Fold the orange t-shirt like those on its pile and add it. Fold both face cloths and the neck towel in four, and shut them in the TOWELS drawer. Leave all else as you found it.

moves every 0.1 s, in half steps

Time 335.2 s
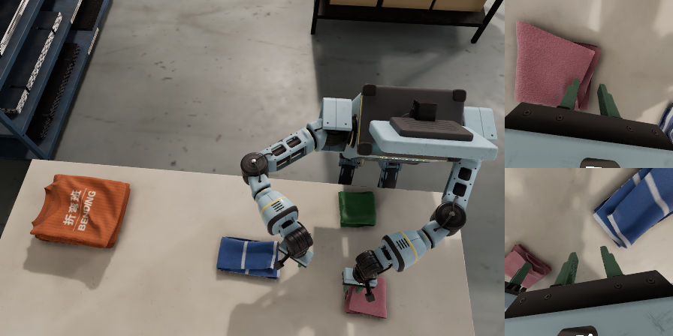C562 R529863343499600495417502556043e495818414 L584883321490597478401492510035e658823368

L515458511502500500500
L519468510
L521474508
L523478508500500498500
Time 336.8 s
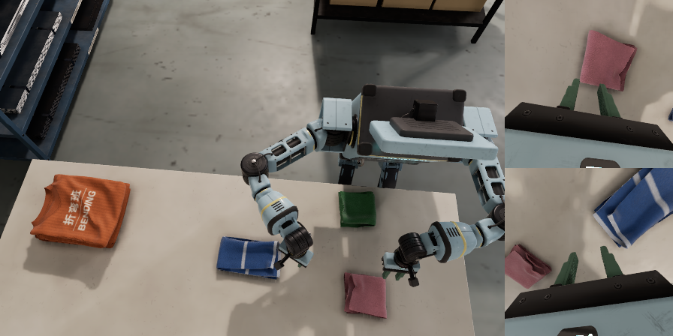C562 R529863343499600495417502556043e495818414 L618865329493597477401495510035e696809361

L573490512
L575492511500500498500
L579492511
L583494511500498498500e576488521
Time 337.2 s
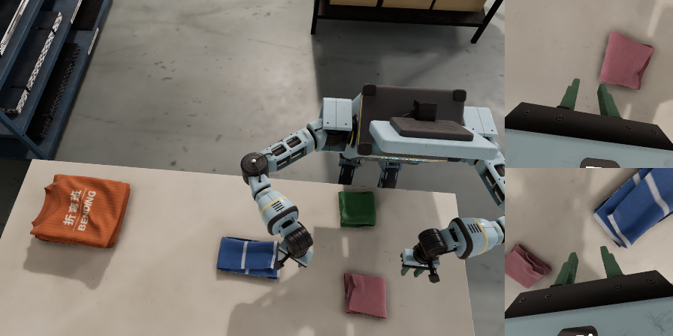C562 R530863343499600495417502556043e495818414 L634863331494597476401496510035e712808364

L587496512
L589496512500500498500
L593496512500500496500
L597496511
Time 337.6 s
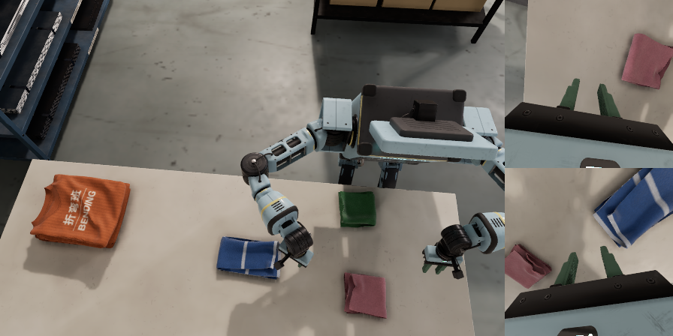C562 R530863343499600495417502556043e495818414 L654862334495597475400498510035e730807370

L599498511
L593500512500500498500e575500552
L581500511
L563500508
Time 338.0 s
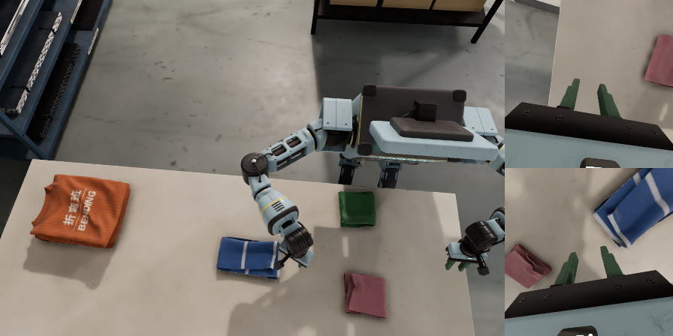C562 R530863343499600495417502556043e495818414 L674862336496597475400499510035e746808381

L545500504
L522500502
hold
L500500500
hold
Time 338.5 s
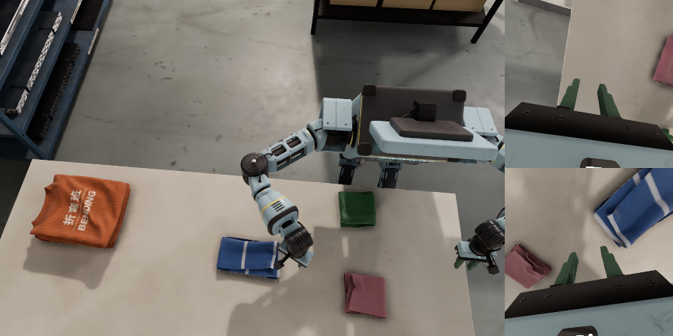C562 R529863343499600495417502556043e495818414 L680862337497597475400499510035e751809385

R502500500
R514500495500498502500
R525500490500496502503
R541500484500494502500
